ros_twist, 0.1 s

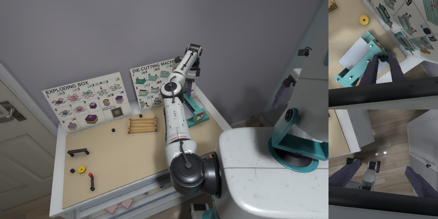R 380 -221 256, 0 0 -100, 2 -100 0, 128. L 636 189 121, 0 6 -100, 99 -16 -1, 28. Base. Camera -136 272 784, 68 6 -73, 3 -100 -6

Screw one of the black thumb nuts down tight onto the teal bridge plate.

right_twist: {linear: {x: 0.000, y: 0.000, z: 0.000}, angular: {x: 0.00, y: 0.00, z: 0.00}}
right_gripper: {position: 0.128}
left_twist: {linear: {x: 0.000, y: 0.000, z: 0.000}, angular: {x: 0.00, y: 0.00, z: 0.00}}
left_gripper: {position: 0.000}
cmd_vel: {linear: {x: 0.000, y: 0.000}, angular: {z: 0.00}}
